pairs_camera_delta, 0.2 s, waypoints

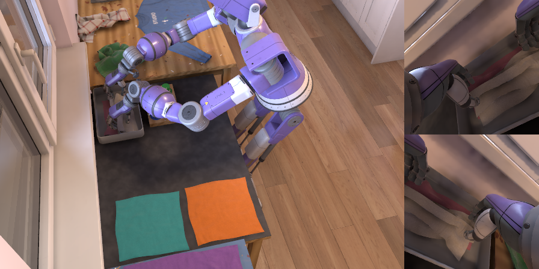R -395 -187 1886, 1 63 78, -97 18 -13, 32, tips 15 23 124, 21 70 126, 4 70 125, -13 70 122. L -356 -54 1779, 0 63 78, 98 -17 14, 38, tips 15 -20 124, 21 -73 125, 4 -73 125, -13 -74 121. Base. Camera 1392, -1 -63 -78

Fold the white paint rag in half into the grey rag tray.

R: position x=+0 y=-4 z=-5 rotation rx=+0.0 ry=+0.1 rz=+0.0 grip=-1 thumb thumb_x=+0 thumb_y=+0 thumb_z=+0 index index_x=+0 index_y=+0 index_z=+0 middle middle_x=+0 middle_y=+0 middle_z=+0 ring ring_x=+0 ring_y=+0 ring_z=+0 | L: position x=-2 y=-2 z=-6 grip=+1 thumb thumb_x=+0 thumb_y=+0 thumb_z=+0 index index_x=+0 index_y=+0 index_z=+0 middle middle_x=+0 middle_y=+0 middle_z=+0 ring ring_x=+0 ring_y=+0 ring_z=+0 | base forward=+0 left=+0 turn_left=+0.0
